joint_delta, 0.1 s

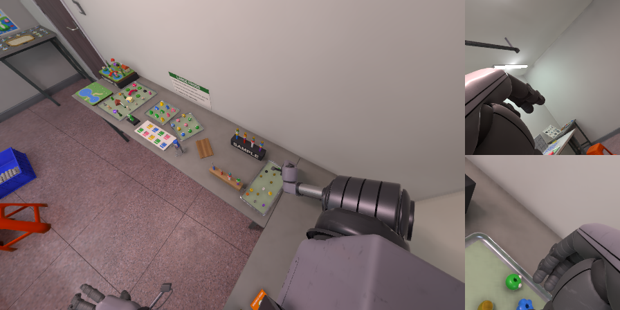R joints -38 31 87 -15 -55 113, 152 -570 77, 0 0 -100, 8 -100 0, 30, tips 15 25 125, 22 69 125, 5 69 125, -11 40 66, -27 38 59. L joints -26 8 136 136 32 -134, 443 257 384, 75 26 -61, -59 -17 -79, 96, tips 15 12 123, 26 -105 124, 5 -106 125, -16 -106 122, -40 -102 103. Torso joints 666. Base. Camera 197 -56 983, 28 -42 -87, -83 -55 0

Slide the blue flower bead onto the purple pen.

R508503474514497525500t500500500i500500500m500500501r500500499l500500500 B500500500
